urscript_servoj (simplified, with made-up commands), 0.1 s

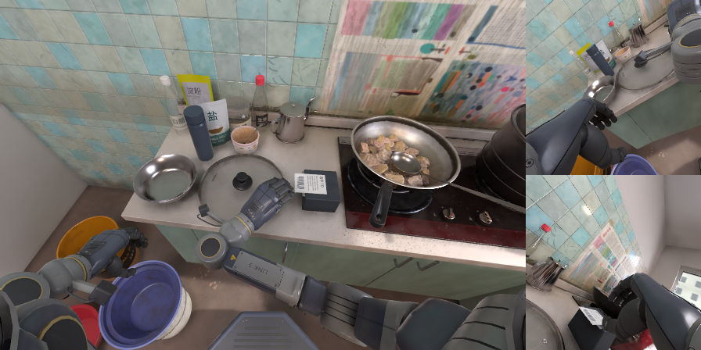R joints -33 21 -36 72 -80 -112 90, 455 -44 941, 59 -58 -57, 40 -40 82, 29, tips 15 25 125, 21 69 125, 4 69 125, -12 69 121, -28 71 109. L joints 21 -18 35 136 47 -94 -41, 279 301 926, 8 -9 -99, -99 8 -9, 46, tips 15 -16 125, 21 -78 126, 4 -78 125, -13 -78 122, -27 -80 109. Torso joints 613. Base. Head 0 52. Camera 106 1 1467, 61 0 -79, 0 -100 0
right: servoj([-0.5836, 0.3704, -0.6202, 1.2595, -1.4037, -1.9533, 1.5640])
right: rq_move(179)
right: set_thumb([0.015, 0.025, 0.125])
right: set_index([0.021, 0.069, 0.125])
right: set_middle([0.004, 0.069, 0.125])
right: set_ring([-0.012, 0.069, 0.121])
right: set_little([-0.028, 0.071, 0.109])
left: servoj([0.3684, -0.3171, 0.6032, 2.3735, 0.8207, -1.6452, -0.7093])
left: rq_move(132)
left: set_thumb([0.015, -0.016, 0.125])
left: set_index([0.021, -0.078, 0.126])
left: set_middle([0.004, -0.078, 0.125])
left: set_ring([-0.013, -0.078, 0.122])
left: set_little([-0.027, -0.080, 0.109])
set_torso([0.613])
set_base([0.000, 0.000, 0.0000])
set_head([-0.0015, 0.9092])

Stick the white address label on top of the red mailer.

right: servoj([-0.5103, 0.3224, -0.6192, 1.1422, -1.4547, -1.8640, 1.7053])
right: rq_move(178)
right: set_thumb([0.015, 0.025, 0.124])
left: rq_move(130)
